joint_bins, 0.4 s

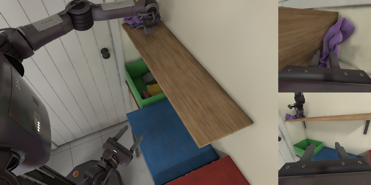R joints 41 55 -118 124 65 -10 33, 399 -60 1132, 84 54 -9, 54 -84 0, 64. L joints 92 25 -101 33 -78 -43 -94, 694 489 1228, 20 77 -60, 7 60 80, 26. Torso joints 944. Base. Camera 335 -364 1800, 20 58 -79, 93 -38 -5

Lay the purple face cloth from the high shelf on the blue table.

128 128 128 128 128 128 128 148 127 127 127 121 134 130 120 61 128 128 128 128
